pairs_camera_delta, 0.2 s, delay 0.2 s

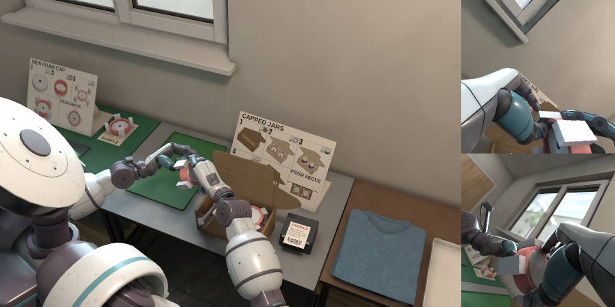R -117 62 1492, -33 -7 94, -30 -94 -18, 55, tips 21 4 153, 21 106 154, 8 54 84. L -134 29 1552, 96 25 -13, -28 75 -60, 16, tips 22 -33 153, 23 -83 155, 9 -55 89. Base. Camera 1376, -2 -73 -68

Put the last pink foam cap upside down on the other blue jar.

R: position x=+0 y=+0 z=+0 grip=-15 thumb thumb_x=+0 thumb_y=+5 thumb_z=+0 index index_x=+0 index_y=-5 index_z=+0 middle middle_x=+0 middle_y=+0 middle_z=+0 | L: position x=-27 y=+5 z=+25 grip=-1 thumb thumb_x=+0 thumb_y=+0 thumb_z=+0 index index_x=+0 index_y=+0 index_z=+0 middle middle_x=+0 middle_y=+0 middle_z=+3 | base forward=+0 left=+0 turn_left=+0.0
